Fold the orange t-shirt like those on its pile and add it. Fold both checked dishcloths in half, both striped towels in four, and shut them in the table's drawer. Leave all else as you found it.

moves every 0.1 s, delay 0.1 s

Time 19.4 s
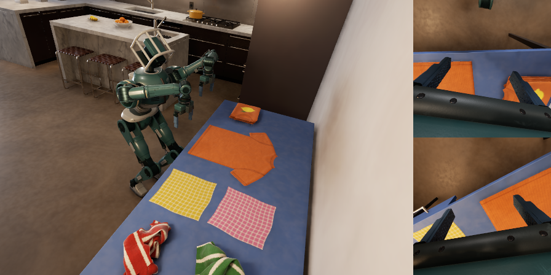C534 R490683550500600499561501579110e416641542 L522674636500600499562501579110e531633709

hold
R500491494499500499500 L503491494499500499500
R500477484498500496500 L507476486498499496500
R499468478497500495500 L510467481497498494500
R498466476496500495500 L511466479496498494500
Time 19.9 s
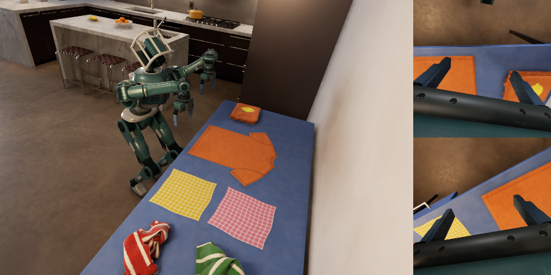C534 R490676546504600497561500579110e415640542 L524667632504600497561500579110e530631707

R499467477496500495500 L511466479496498495500e489484481
R500467477496500494500 L511466479497498495500e487483480
R499466477496500495500 L511466479497498494500
R499466477496500495500 L511466479496498494500
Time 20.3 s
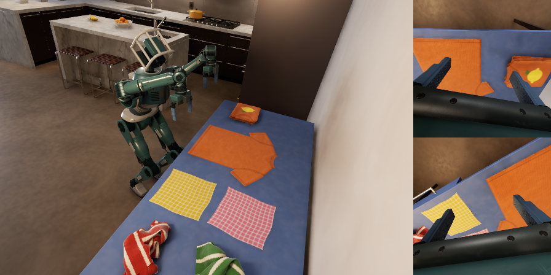C534 R489661536512599491561500579110e413636544 L529651622511599492558500581110e525624698

R500467477496500495500 L511466480496498494500
R500467477496500495500 L511466480497498494500
R500467477496500495500 L511465479497498494500
R499467477496500494500 L511465479496498494500
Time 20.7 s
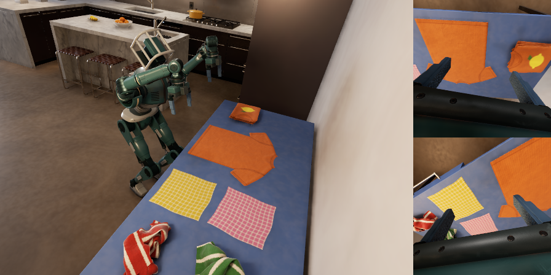C534 R489646526519597485561500579110e414631547 L533636613520597487556500583110e519619688

R499467477496500494500 L511465480496498494500
R500466477496500495500 L511466480496498494500
R500475483497501496500 L508476485497499495500
R500490493 L504490493
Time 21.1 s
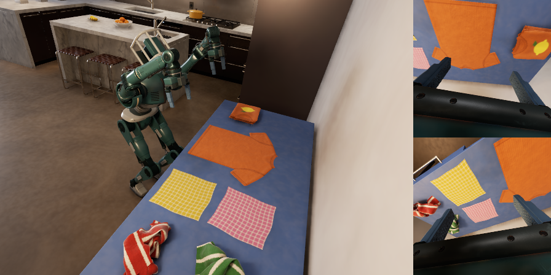C534 R488631516527594480561500579110e420627553 L537621604528594482554500584110e509616673

R500499498499500500500 L502498499
hold
hold
hold
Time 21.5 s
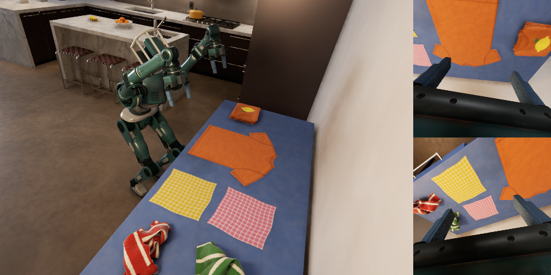C534 R488630515527594479561500579110e422626555 L538620603529594481554500584110e507616670

B501500499
B508502496
B520504490
R502501499 L502501499 B533506483
B544508477
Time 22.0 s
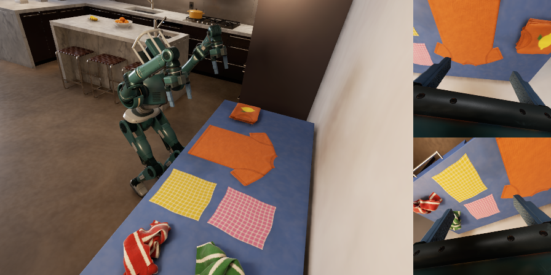C534 R490630511527594478563500578110e423626553 L541620599529594480555500583110e510615667

B552510473
B557510471
B560511469
B559511469
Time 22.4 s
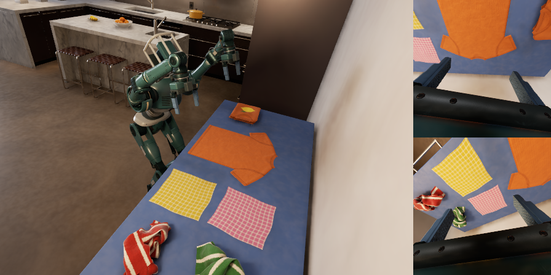C534 R498630494525594476569500572110e434626542 L557620577527594478562500578110e530615649

B556510471
B549508474
B540507479
B529506485
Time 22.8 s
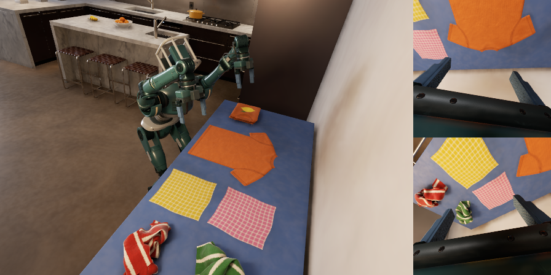C534 R505630476522594474575500566110e446626530 L571620553525594476569500573110e551616628

B517503491
hold
hold
hold
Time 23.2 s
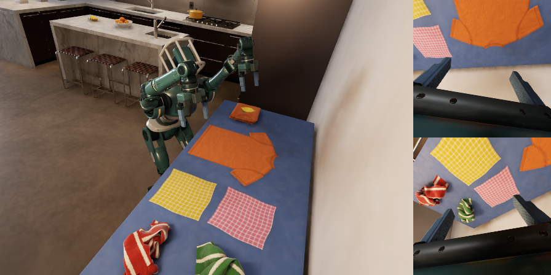C534 R506630472522594474577500564110e450626525 L573620547525594476570500571110e557616619

hold
hold
hold
hold
R501503505500501500500 L502503502500497501500
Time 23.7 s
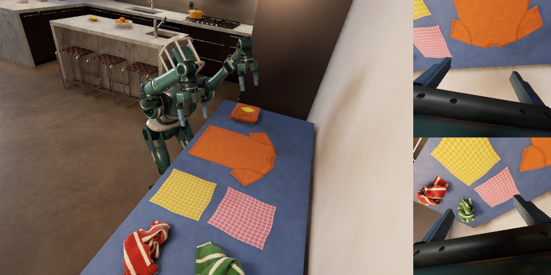C534 R506630472522594474577500564110e449626525 L573620548525594475570500571110e557616620

R503506511501502500497 L503507504499495501497
R503508515501503500500 L504510506499493501500
R504509517501504500500 L506511507499491502496
R504511519502505500500 L506513508499490502500
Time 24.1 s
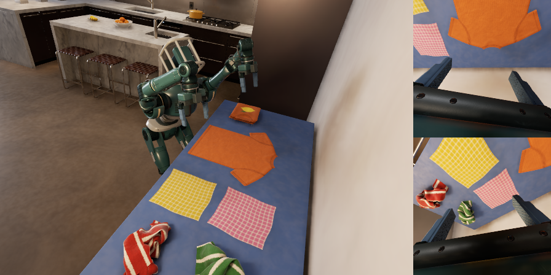C534 R507632476521594474579500562107e445627523 L574623549525594476565502576107e560616623

R505512522502505501496 L507515509499489502500
R506513525502505501500 L508516510499487503500
R506515527502506500497 L509517511499486503495
R507517530503506500500 L509519512499485503500
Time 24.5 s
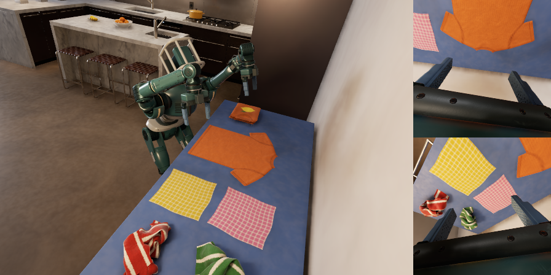C534 R509638485518595474583499555103e440628522 L578629553526594479551505586106e566617628

R507518533503507501497 L510521513499484504496
R508520535503508501500 L511522514498483504500
R508521536503508500497 L511523514498482504497
R508520536503508500500e500498502 L510523514498481504500
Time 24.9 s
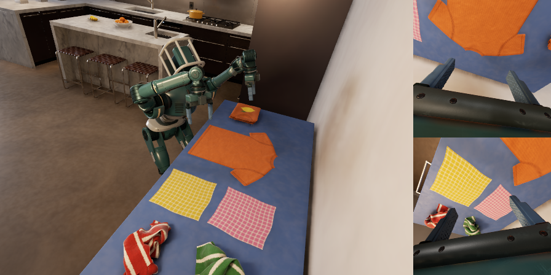C534 R513646500515596476589497546097e438629521 L582638558525596484528509596097e573620634

R508520537504508501497e504496503 L511524514499481504497
R509520537504508501500e507497502 L511524515499481504500
R509521537503508500496e508498502 L511524515498481504497
R509521537503508500500e510498504 L511523514498482504500e508506516
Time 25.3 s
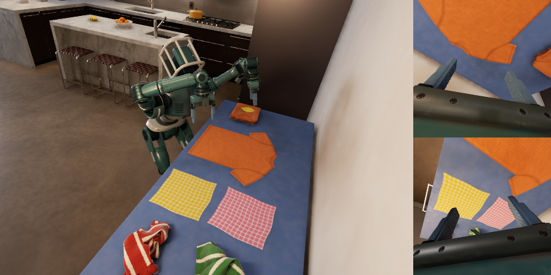C534 R517655516512597479594496534091e439628522 L588649565523597489498512599091e579623641

R508521537503508501497 L511523514498482504497
R508520536503508501500 L510523514498481504500
R509520537503508500497 L511524515499481504496
R509521537503508500500 L511524514499482504500
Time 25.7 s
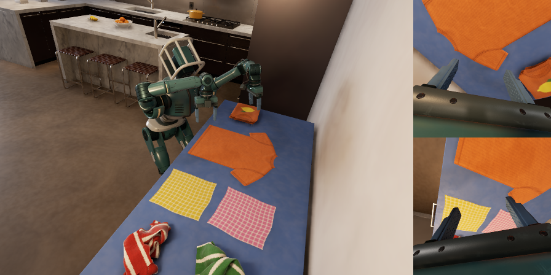C534 R521665532509598481597496522084e445627523 L593659571519598492469514594085e583626647

R508521537503508501497 L511524514498482504497
R509521537503508501500e519495510 L510523514498481504500
R509520537504508500496e519494511 L510523514499481504497
R508520537503508500500 L510523514499482504500
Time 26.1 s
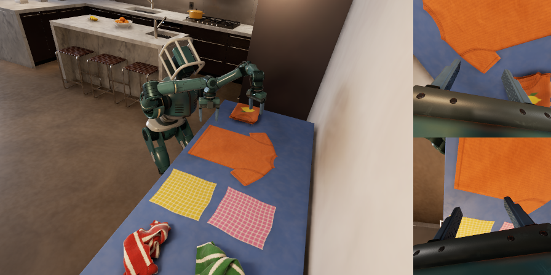C534 R526674548506599484599496509078e453625527 L598670577515599495443513581078e588631653

R508521537503508501497 L511524514498482503497
R509521537503508501500 L511524514498481504500
R509520537503508500497 L510524514498481504496
R509521537503508500500 L510523514498481504500e503509513
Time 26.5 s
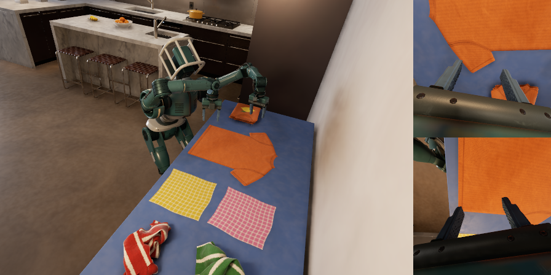C534 R530684564503599488600496497071e463624532 L603680583510599496421510561072e591636659

R509521537503508500497e523500519 L510523514499482504497
R509520536503508500500e523500520 L510523513499482503500
R509519536503508500497e523501520 L511523513498481503497e508520514
R508519535503508501500e523503520 L510522513498482504500e508522514
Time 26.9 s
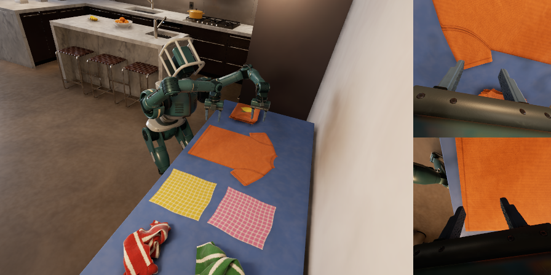C534 R535693581502600492599497484065e474624540 L607691588505600496407506536065e593640665

R508519533503507501500e521504519 L510522513499484504500
R507517531503506500500 L508519511499485503500e504516511
R506515528503506500495 L507517510499486502496e504517510
R506514525502506500500 L508516509499487502500
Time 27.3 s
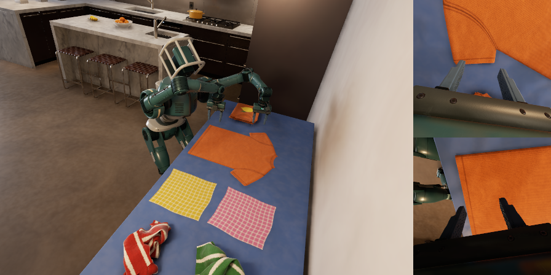C534 R539702595501600496596498473062e484625548 L612700594500600495401501511062e596649670

R505513522502505500500 L507514508499489502500
R505511520502504500500 L505513507499490502500
R505509517501503500500 L504511506499491502497
R503508515501503500500 L504509505499493502500
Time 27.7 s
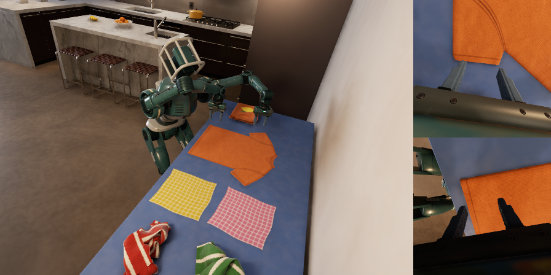C534 R541707605500600499594499465057e491628555 L615707597498600493400498492058e597653674

R502507512501503500497 L504507504499494501500
R501504506 L502504502
L500502501500499500500
L500500500
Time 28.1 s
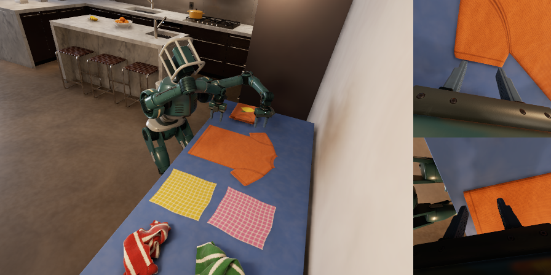C534 R543710610500600499592500462054e494629559 L617710599497600492401495484055e597655675

hold
hold
hold
R501505501 L500505499
R501511501501500500500 L500512499
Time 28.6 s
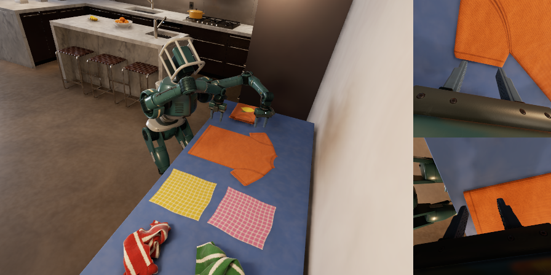C534 R543710610500600500592500462054e494629558 L617710599497600492401495484055e597655675

R501516501 L501517499
R501519501 L501519499
R501520501 L500520499
R501519501 L500520498e503510498
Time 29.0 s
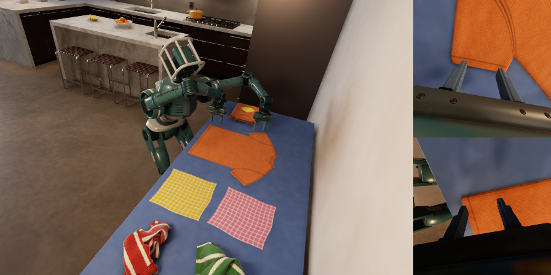C534 R543718611500600500592500462054e496632559 L617718598497600492401495484055e597657675

R501517501e507512498 L501517498
R501513501e507514495 L501513499
R500507501 L500507500
hold
